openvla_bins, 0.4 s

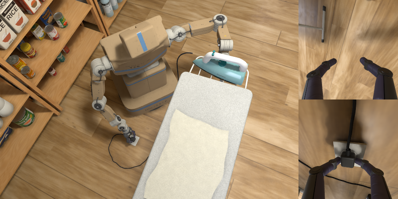R -141 336 2033, 31 60 74, 45 -78 44, 32, tips 0 -26 146, 0 23 147. L 512 -146 1725, 12 63 77, 11 -78 62, 60, tips 0 39 146, 0 -38 147. Camera 2013, -10 -39 -91

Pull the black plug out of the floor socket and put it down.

126 121 113 128 128 128 32 128 131 127 128 122 126 128 128 128 128 128 128 121 128 128 128 128 128 128
